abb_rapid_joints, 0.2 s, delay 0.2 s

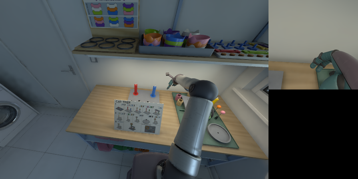R joints 20 54 14 64 -13 23 25, 773 -123 237, 13 24 -96, 89 -45 1, 66, tips 14 6 124, 24 87 125, 6 88 125, -10 40 66, -21 39 60. Torso joints 771. Base. Camera 26 162 861, 72 8 -69, 11 -99 0
MoveAbsJ [20.4,54.2,13.6,64.0,-12.6,22.8,25.5], vmax, fine, tool0;
g_MoveTo 66.2;
Set_thumb [14.5,6.3,124.0];
Set_index [23.9,87.5,125.3];
Set_middle [5.8,87.6,125.4];
Set_ring [-9.6,39.9,65.8];
Set_little [-21.4,39.0,59.7];
Set_torso [770.7];
Set_base [0.0,0.0,0.0];

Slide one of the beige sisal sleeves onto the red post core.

MoveAbsJ [49.4,64.5,39.3,64.1,-7.8,21.0,4.2], vmax, fine, tool0;
g_MoveTo 66.5;
Set_thumb [14.5,6.1,124.0];
Set_index [23.9,87.7,125.3];
Set_middle [5.8,87.8,125.5];
Set_ring [-9.6,40.0,65.9];
Set_little [-21.2,39.0,59.7];
Set_base [-0.1,0.0,0.0];
